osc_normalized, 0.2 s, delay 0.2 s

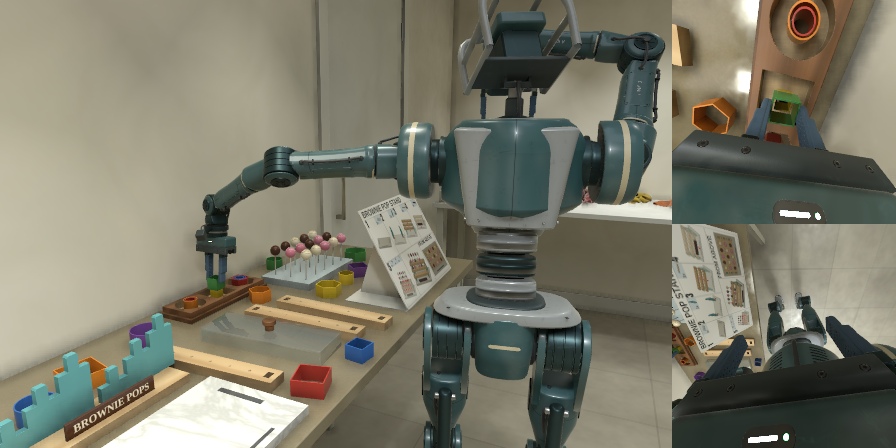R 288 2 501, 0 0 -100, 0 -100 0, 110. L 75 785 72, -11 2 -99, 22 97 0, 35. Base. Camera -1171 66 527, 94 27 -21, 27 -96 -2

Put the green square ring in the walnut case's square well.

[0.000, 0.000, 0.000, 0.000, 0.000, 0.000, -1.00, 0.000, 0.000, -0.030, 0.000, 0.000, 0.000, 0.43, 0.000, 0.000, 0.000]
